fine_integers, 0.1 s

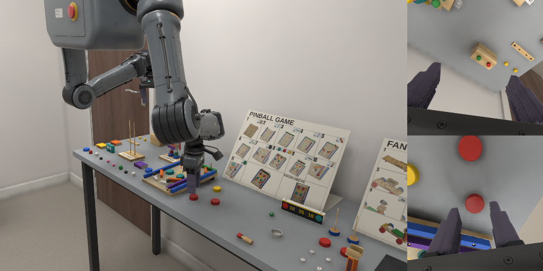R 227 -197 46, 0 0 -100, -86 -50 0, 42. L 434 302 251, 22 7 -97, -43 90 -3, 94. Base. Camera -486 -938 536, 68 67 -28, 71 -71 3
22697,-19680,4624,-27199,15647,-33,4174,43375,30215,25143,-6561,28396,240,9400,0,0,0

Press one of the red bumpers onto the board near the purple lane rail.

22795,-19704,3724,-27200,15649,-39,4174,43381,30205,25140,-6561,28396,239,9400,-1,0,0
